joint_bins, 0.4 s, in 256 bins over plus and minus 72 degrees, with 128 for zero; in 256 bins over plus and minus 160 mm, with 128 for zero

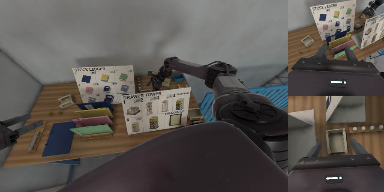R joints 55 51 -76 59 -55 18 -156, 556 -311 93, 17 50 -85, 94 -35 -2, 96. L joints 86 101 -92 124 -36 19 -109, 461 278 367, 51 -60 -61, -77 -64 0, 58. Torso joints 870. Base. Camera 118 -33 770, 49 -26 -83, -47 -88 0

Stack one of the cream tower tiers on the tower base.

129 131 133 123 111 127 161 97 128 128 128 128 128 128 128 135 128 128 128 128
